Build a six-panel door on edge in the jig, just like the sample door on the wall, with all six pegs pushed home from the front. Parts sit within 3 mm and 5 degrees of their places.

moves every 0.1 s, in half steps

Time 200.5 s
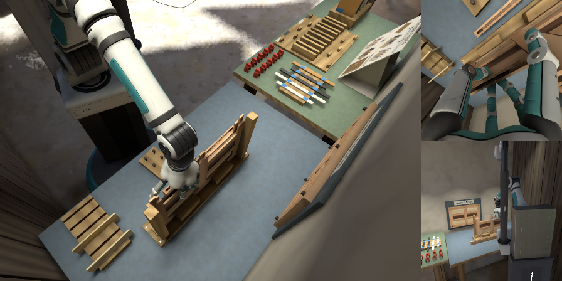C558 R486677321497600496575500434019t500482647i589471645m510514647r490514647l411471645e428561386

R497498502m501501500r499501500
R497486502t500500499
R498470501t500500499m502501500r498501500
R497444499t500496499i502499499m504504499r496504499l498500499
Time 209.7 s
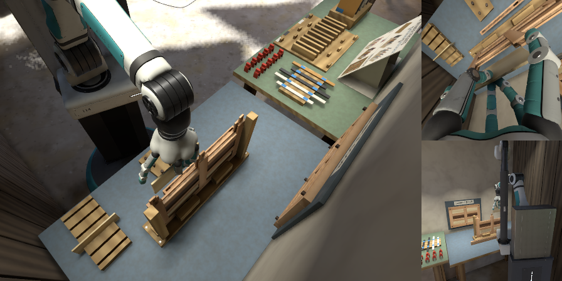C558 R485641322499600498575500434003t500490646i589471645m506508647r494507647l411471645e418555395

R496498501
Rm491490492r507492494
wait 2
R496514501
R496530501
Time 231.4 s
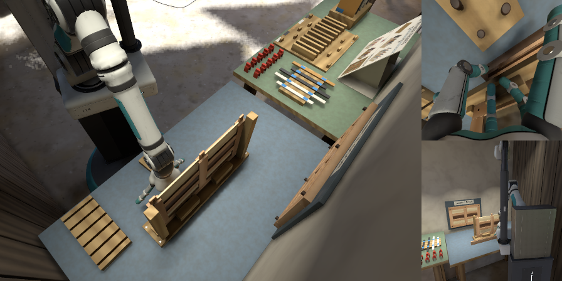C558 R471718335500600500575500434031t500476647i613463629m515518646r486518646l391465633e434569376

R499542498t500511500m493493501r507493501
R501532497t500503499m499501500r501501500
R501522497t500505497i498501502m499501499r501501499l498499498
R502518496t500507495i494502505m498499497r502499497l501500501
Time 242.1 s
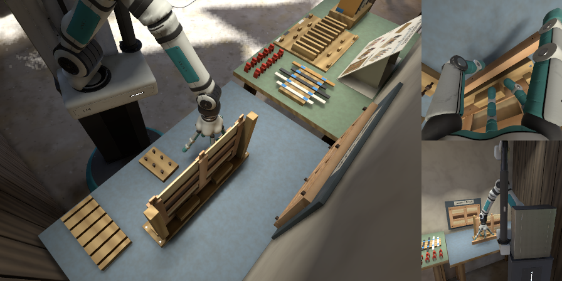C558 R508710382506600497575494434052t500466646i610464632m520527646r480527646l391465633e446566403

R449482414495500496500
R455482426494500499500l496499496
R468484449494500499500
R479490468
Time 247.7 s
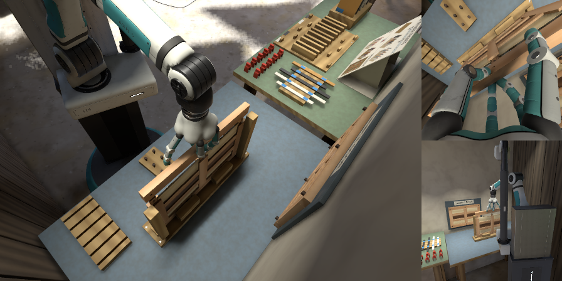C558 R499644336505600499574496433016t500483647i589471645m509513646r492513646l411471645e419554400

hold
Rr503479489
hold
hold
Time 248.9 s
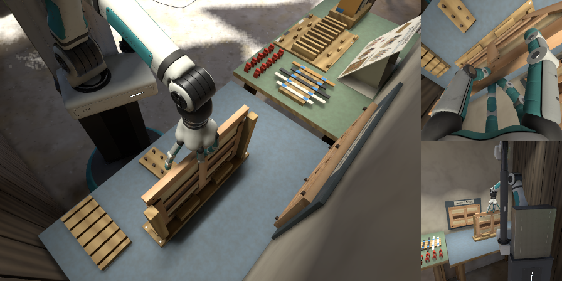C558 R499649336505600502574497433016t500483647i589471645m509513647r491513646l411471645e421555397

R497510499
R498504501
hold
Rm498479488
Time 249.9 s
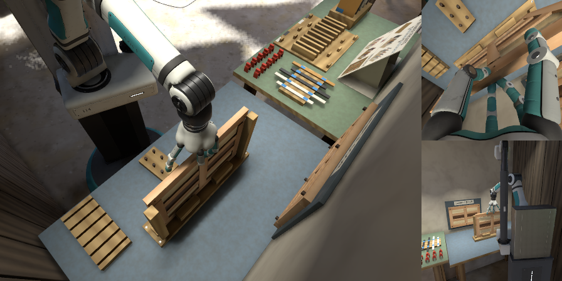C558 R499653336505600501574497433016t500483647i589471645m509513646r491513647l411471645e422555397

R497512502m499479489r500479490
R498508501498500501500
hold
hold
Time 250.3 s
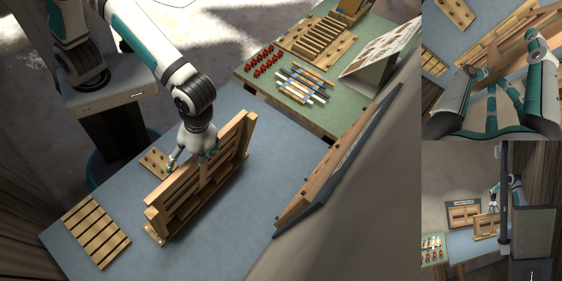C558 R499654336504600499575496433016t500483647i589471645m509513646r491513647l411471645e423556397

hold
R496502501
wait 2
Rt500516491m497491496r503491496
Rt500499500m500499500r500499500
R496500501m501500500r499500500
Rm501500500r499500500
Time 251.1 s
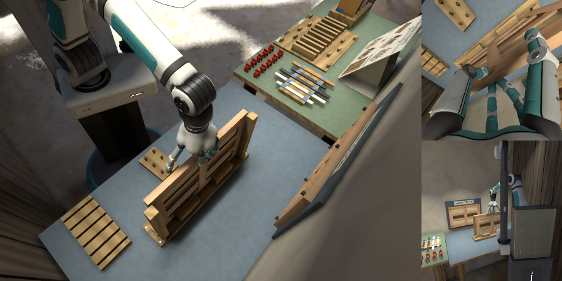C558 R499654336504600499575496433018t500481648i589471645m509514647r491514647l411471645e423556397

R497490499t500500499m501501499r498501499
R498478501m501501499
R498464501t500496499i502500499m504504499r496504499l498499499
R497456502t500493499i512496493m506506500r494507500l489496494
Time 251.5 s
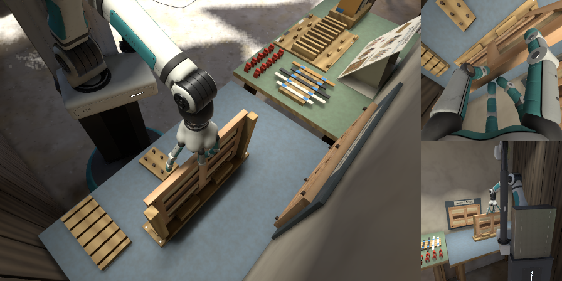C558 R499652336504600499575497433021t500480647i589471645m510515646r489515646l411471645e422555398

R496460501t500493500i513496492m505506501l484494491
R496470501t500496500i513496492r497504501
R497484499i512496492l488496491
R497494502i509497493
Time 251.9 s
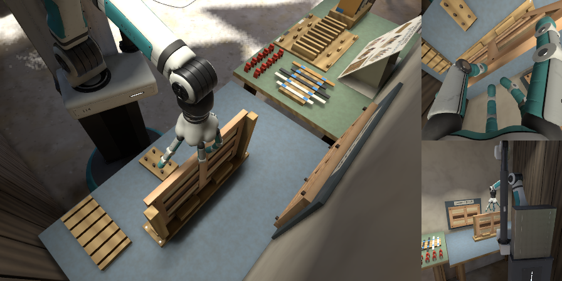C558 R499645336504600499575497433037t500473647i605466636m515521647r484521647l394465635e421554399

Ri508498494
Ri504499496l496499496
hold
Rt500491503i499500500m506508503r495507503l501500500
Rt500471506i491503507m518524506r483524506l509503506
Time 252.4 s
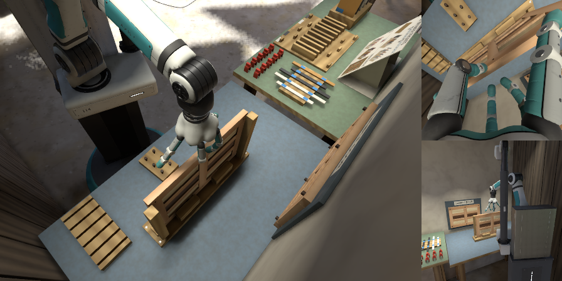C558 R499645336504600499575497433037t500473647i609465632m515521647r484522647l392465633e421554399

Rt500454504i482505512m530541503r471541503l517505511
Rt500448497i482506510m531543497r469543497l518506510
Rt500466494i487504505m522531493r478531493l512504505
Rt500480494m511516494
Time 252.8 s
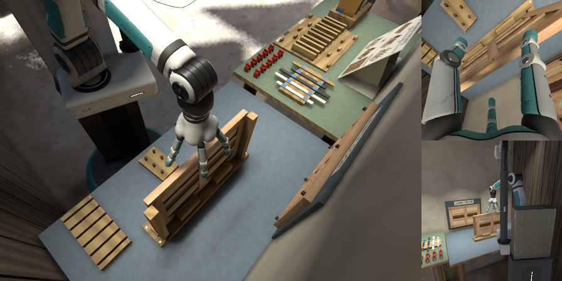C558 R499645336504600499575497433150t500416649i586472648m549567649r452567649l414472648e421554399

Rr495506497
Rr498502499
Rt500499500
R496498501500498500500t500506500i498501500m499498500r501498500l501500499
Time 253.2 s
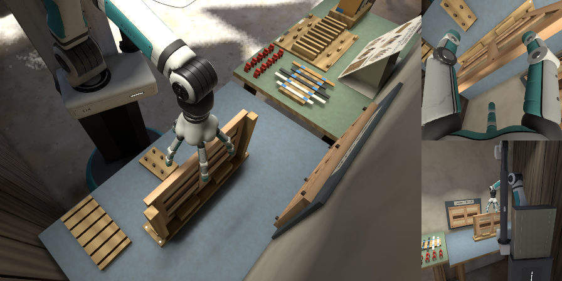C558 R499645336504600499575497433158t500408646i585472646m553573646r447573646l415472647e421554399

R489498502502492499500t500510500i494502500m497495500r504495500l505502500
R480496506503486498500t500512500i492503500m495493500r505493500l508503500
R467494512505472497500t500510500i491503500m494492500r506492500l509503500
R455494518507460496500t500508500i490503500m494492500r506492500l510503500
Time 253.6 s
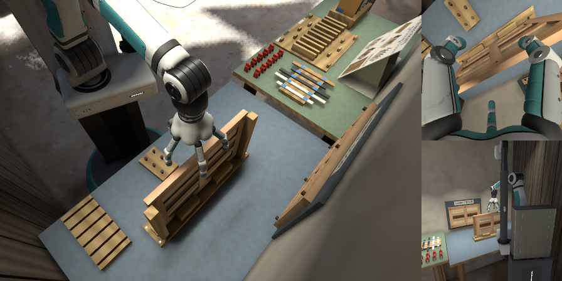C558 R496644337505600502582497443144t500422647i576475647m547565647r453565647l423475647e418553400

R443494526509450492500t500506500i490503500m494491500r506491500l510503500
R438494530509444489500t500504500i489503500m493491500r506491500l510503500
R436494533508440487500t500505500i489504500m493491500r507491500l510503500
R440496536507440486500t500506500i489504500m493491500r507491500l511504500
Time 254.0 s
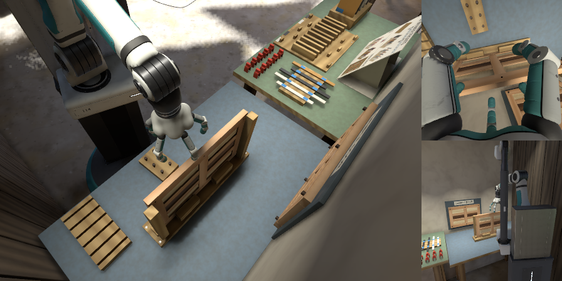C558 R485644343509599510596494473124t500428647i566479646m541556647r459556647l434478647e409551406

R444498538506440484500t500507500i489504500m493491500r507491500l511504500
R447504536505442482500t500508500i489503500m493490500r507491500l511504500
R457518529504448481500t500508500i489503500m493490500r507490500l511503500
R469536518504454481500t500509500i489504500m493490500r507490500l511503500
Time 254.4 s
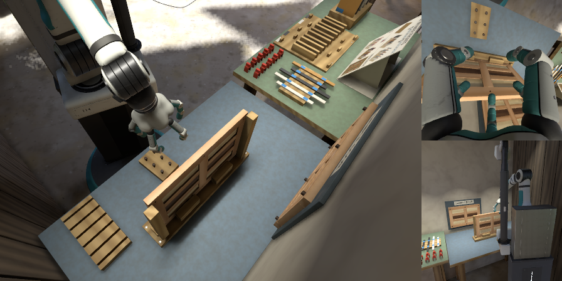C558 R474644351516597519597481515100t500437647i553483646m532545647r467545647l446483647e402549412

R481562508503462483500t500509500i489504500m493490500r507490500l511504500
R489584498500468486500t500509500i489504500m493490500r507490500l511504500
R491598494498474487500t500509500i489504500m493490500r507490500l512504500
R488602493497478488500t500510500i489504500m493490500r507490500l512504500
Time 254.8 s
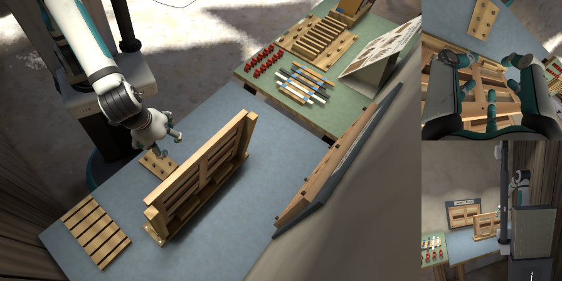C558 R471659352522594525586470540074t500448647i540487647m524533647r475534647l459487647e406550406

R483604497495480489500t500511500i489503500m493491500r507491500l512504500
R478604500495480489500t500511500i495501500m497496500r503495500l505502500
R472604505494480492500t500511500i495501500m497496500r503496500l505502500
R467602508493480493500t500511500
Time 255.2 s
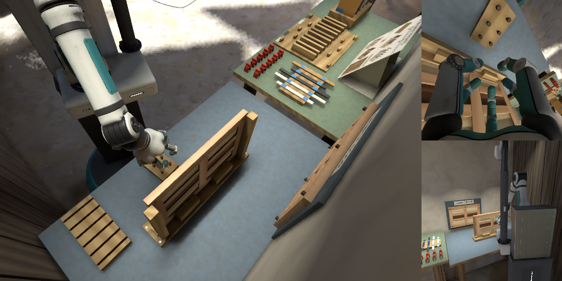C558 R467684352525593527575464555049t500463647i529490647m518525647r482524647l470491647e412554395

R460598512492482496500t500503499i494502498m496495498r504495498l506502498
R455592516492482498500t500510495i483506492m490486492r510486492l517505492
R455582518492484498500t500502500i500500501m501500500r500501500l500499500
R457568519493486500500t500503500i498501500m499498500r501498500l502500500
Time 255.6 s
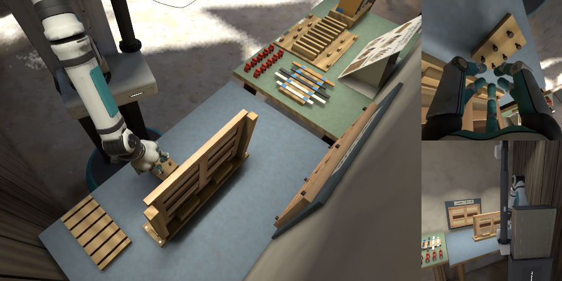C558 R459705355524594525566465566028t500472644i518494643m511515643r489516643l481494643e417558384

R467546515494490502500t500507498i493502497m496494497r504494497l507502497
R478526510497494502500t500499501i505498501m503505502r497504502l495499502
R489512505498496501500t500499501
R495502503t500496503
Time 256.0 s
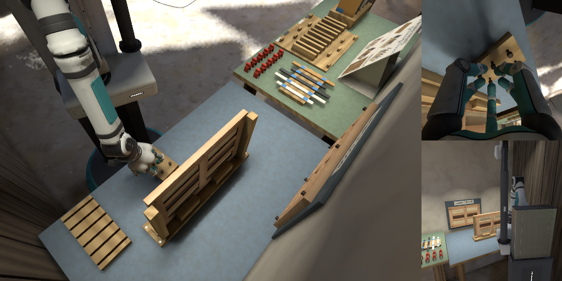C558 R454712357522595524563467571034t500473645i522493645m514519645r486519645l477493645e419561379

Rt500499501
hold
Ri501500501
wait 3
R496506505t500502500i498501500m499499500r501499500l502500500
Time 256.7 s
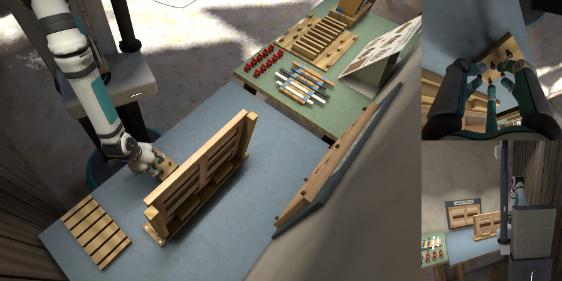C558 R454712357522595524562468571040t500472647i527491647m516523647r484522647l473492647e419561380

R497514509500502500500t500505500i495502500m497496500r503496500l505501500
R496522512i495502500
R495524511t500505500i494502500m497496500r503496500l505502500
R496522508t500505500i494502500m497496500r503496500l505502500
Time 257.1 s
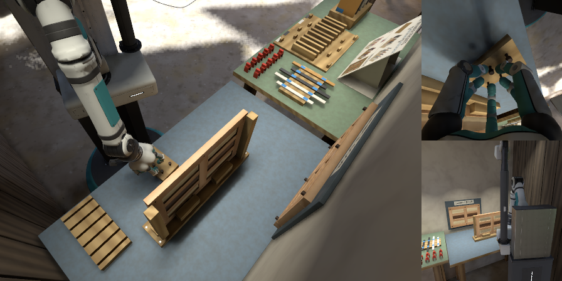C558 R454716359522595524563468571032t500476647i523493647m514520647r486519647l477492647e421563377

R498518504t500505500i494502500m497496500r503496500l505502500
R498514501t500505500i494502500m497496500r503496500l505502500
R498510501t500505500i494502500m497495500r503495500l506502500
Rt500505500i494502500m497495500r503495500l506502500
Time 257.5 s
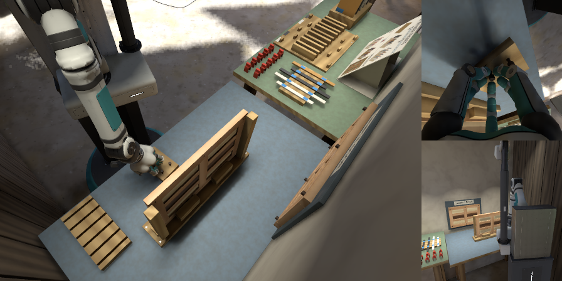C558 R454720359522595524563468571019t500483647i516495647m511515647r489514647l483495647e422565374

Rt500505500i494502499m497495499r504495499l506502499
Rt500505500i493502499m496495499r504495499l506502499
Rt500505500i494502499m497496500r504495500l506502500
Rt500501499i497501498m499499499r501498499l502501499
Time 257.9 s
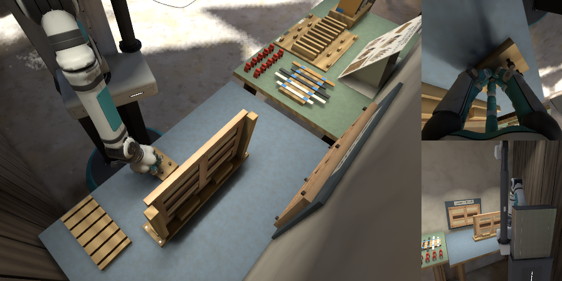C558 R454720359522595524563468571010t500487647i512496648m508511647r492511647l488496647e423565374

Rt500505496i491503494m496494495r505493494l508502494
R499498503495500503500t500509494i486504490m492489491r509488490l514504490
R499492503488500508500t500511493i483505489m491487490r510487489l516505489
R499484503488500511500m492488492r509488491
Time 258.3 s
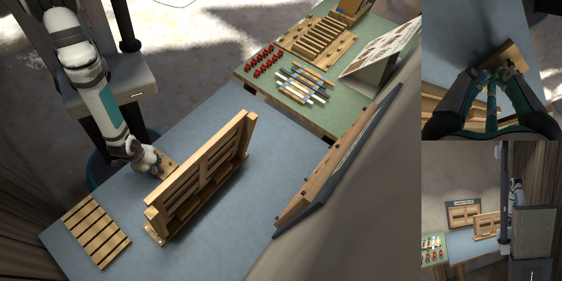C558 R454719359519596520564472572007t500489646i510496647m507509646r493509646l489497646e423564377

R499478503491500508500m492489492
R498472501495502503500t500509495i485506490l515504491
R498464501
R497464499500500500500
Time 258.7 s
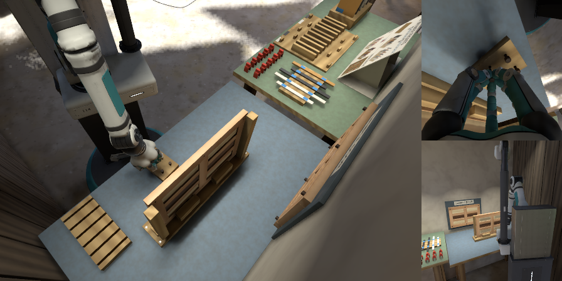C558 R454715359515597516566478572007t500489646i510497647m507509645r493509646l489497646e421560383

R497470499
R496482501
hold
R498498501
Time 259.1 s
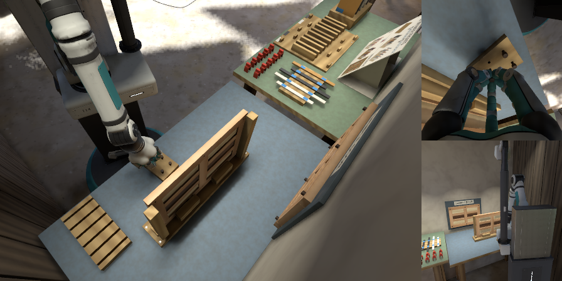C558 R453710359515598516565478572007t500489646i511497647m507509645r493509646l489497646e418558387

hold
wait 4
R500500500
hold
hold
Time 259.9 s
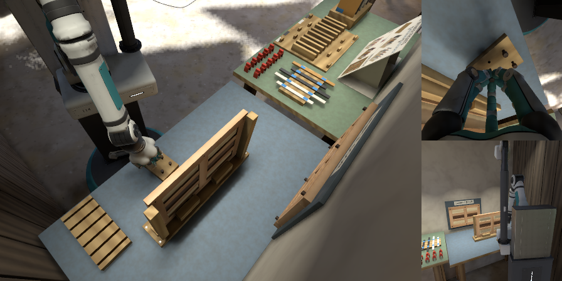C558 R454710359515598516565478572007t500489646i511497647m507509645r493509646l489497646e419558386

hold
R497490499
R497482499i484505490m492490493
R498474501
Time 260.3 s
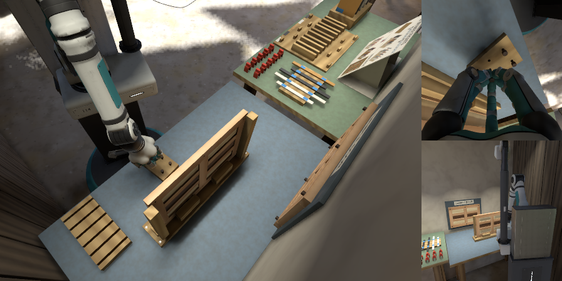C558 R454708359515597516565478572007t500489646i510497647m507509645r493509646l489497646e418557388

R498468501
R498470501
R496478501
hold
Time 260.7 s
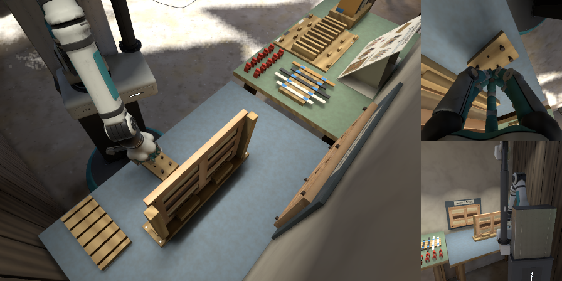C558 R454703359515598516565478572007t500489646i510497647m507509646r493509646l489497646e414555393

R498496501
hold
hold
hold
B500501500
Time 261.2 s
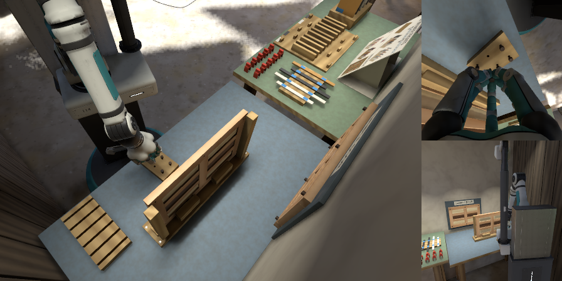C558 R454703359515598516565478572007t500489646i510497647m507509646r493509646l489497646e414554393

B497505500
B492511500
B487517500
B483522500
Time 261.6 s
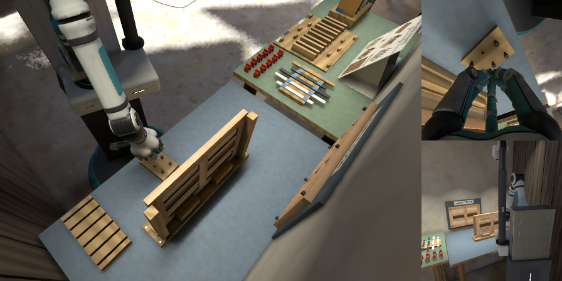C558 R457702365515597516565478572007t500489646i510497647m507509646r493509646l489497646e417554397

B479527500
B476532499
R498498501 B473536499
B471539500
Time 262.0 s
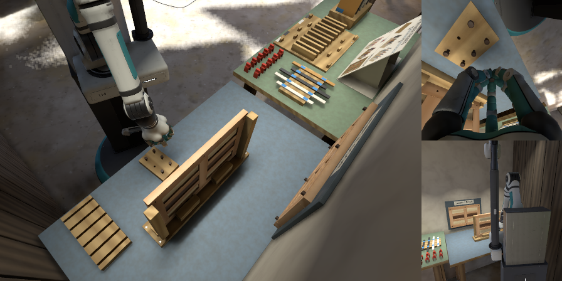C558 R464702381515597516565478572007t500489646i510497647m507509646r493509646l489497646e424554412

B468542500
B467545499
B465547499
B465547500
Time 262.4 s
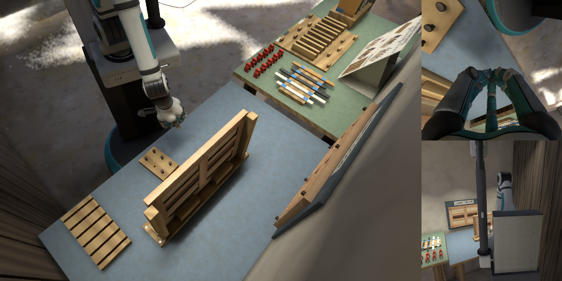C558 R475702402515598516565478572007t500489646i510497647m507509646r493509646l489497646e434554433

B465547500
B465546499
B466545499
B468543500
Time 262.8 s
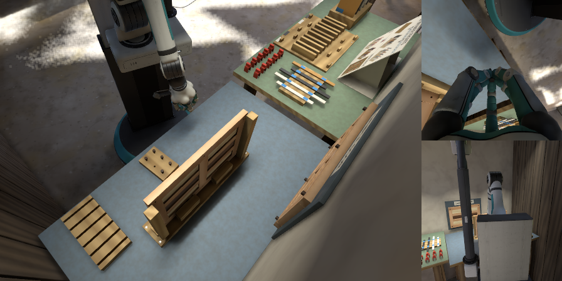C558 R486702424515598516566478572007t500489646i510497647m507509646r493509646l489497646e445554455

B470540500
B473536500
B476532499
B479528499
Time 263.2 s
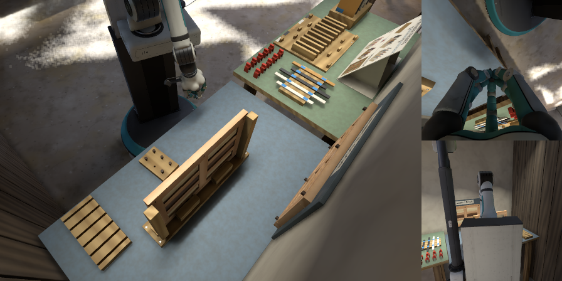C558 R494702441515598516566478572007t500489646i510497647m507509646r493509646l489497646e454554473

Ri483505489m493490493r507488492l516504490 B483523500
B487518500
B491512500
B495506500
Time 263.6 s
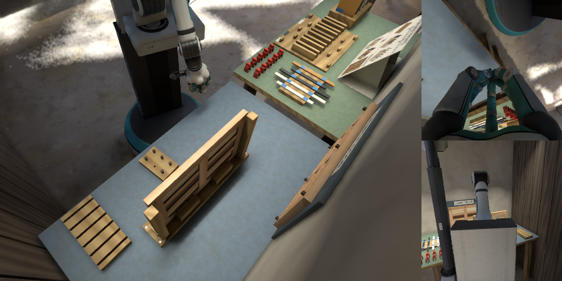C558 R498702448515598516566478572007t500489646i510496647m507509646r493509646l489496646e458554481

hold
hold
hold
hold
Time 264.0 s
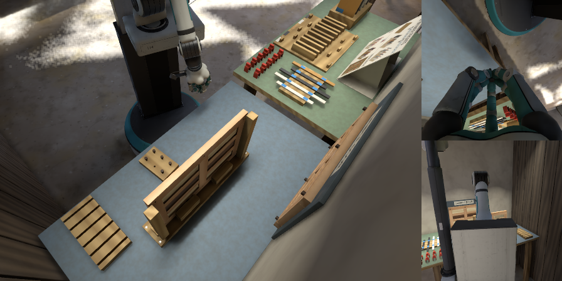C558 R498702448515598516566478572007t500489646i510496647m507509646r493509646l489496646e458554482

hold
hold
hold
R501500502502506499500
R503500505506516498500t500510494i483506488r509488491
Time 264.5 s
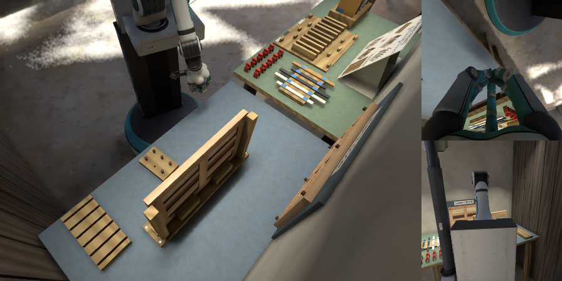C558 R498703448516597516567477571007t500489646i510496647m507509646r493509646l489496646e458554482

R509502506512528499500
R514504507516540499500
R521504510521550498500
R524504510523558499500
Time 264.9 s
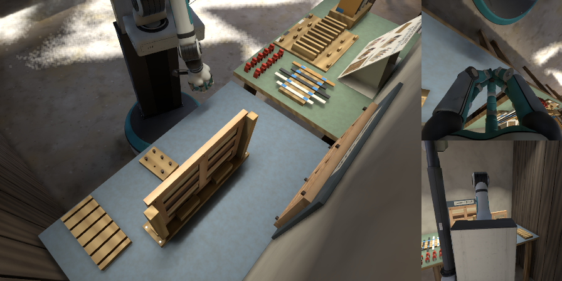C558 R502703450522595522583470547007t500489646i510497646m507509646r493509646l489496646e460556479

R527504508526560499500
R528504505526560499500
R528502503526560499500
R529502500528560498500
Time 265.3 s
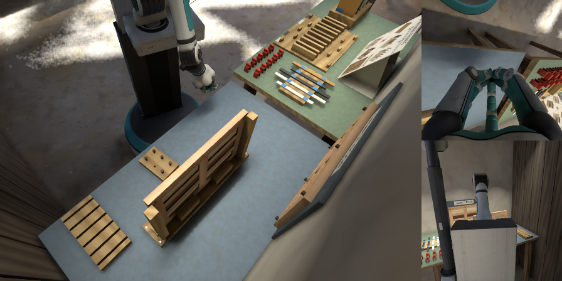C558 R508704451533590527594466501007t500489646i510497646m507509646r493509646l489496646e462558475

R529502497528560498500
R530500494528558498500
R530500492531558499500
R528500488531558499500
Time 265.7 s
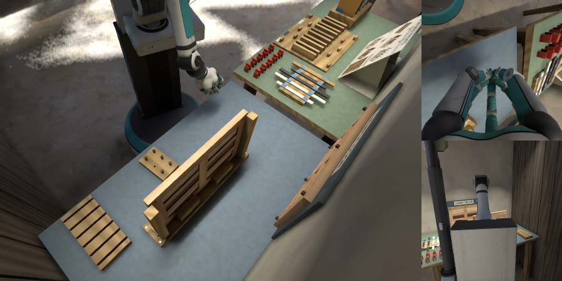C558 R516705450546584529584471454007t500489646i510497646m507509646r493509646l489496646e464560470

R528500484531558499500
R528498481531558496500
R527498479531556496500
R525498476532556498500
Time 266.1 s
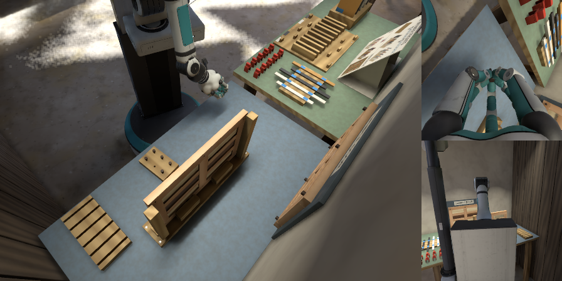C558 R523705446558577525555485418007t500489646i510497646m507509646r493509646l489496646e465563465

R525498473534556497500
R523500470533556495500
R521500467533556495500
R519500463534556494500
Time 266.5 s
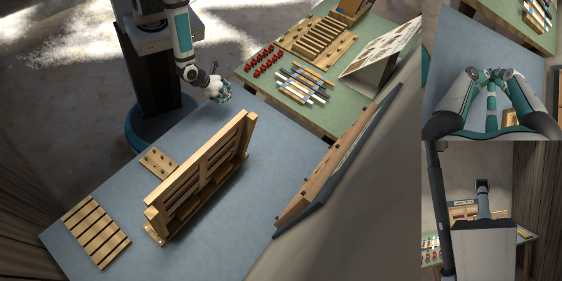C558 R529705439569570517517507402007t500489646i510497646m507509646r493509646l489496646e467566461

R517500460536556493500l517505489
R515500458535554491500
R512502456535554491500
R508502454535554491500
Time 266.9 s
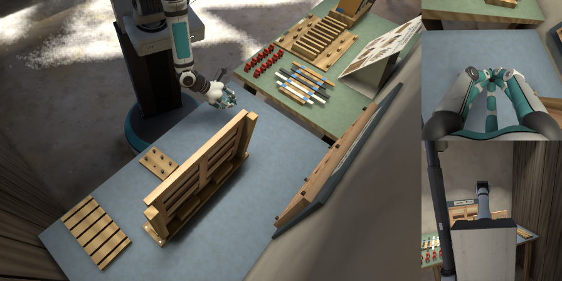C558 R532705431577564507484530406007t500489646i510497646m507509646r493509646l489496646e468570457

R504504452534554489500
R502504448533554488500
R499506448534554487500
R493506447535554484500
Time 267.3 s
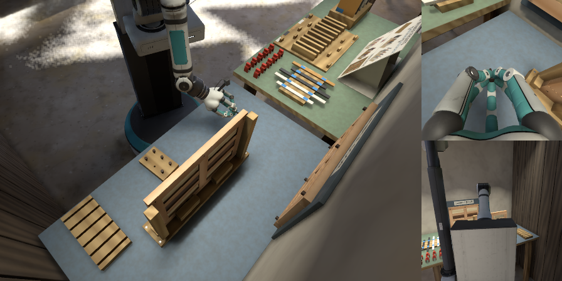C558 R534706420581557491454554430007t500489646i510497646m507509646r493509646l489496646e469574452

R489508445535554484500
R487508444532554483500
R482508445531554482500
R478510445531554482500
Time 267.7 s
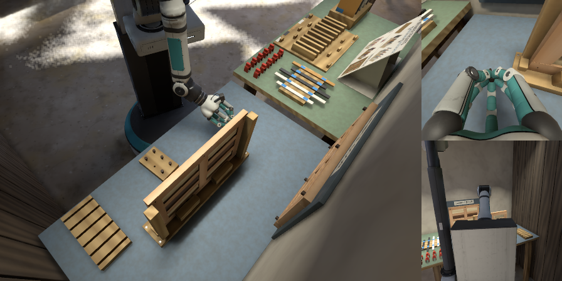C558 R531708405580551470441576473007t500489646i510497646m507509646r493509646l489496646e469578448

R472512444532554479500
R468512445530554477500
R467516447526552478500
R469518451523548480500
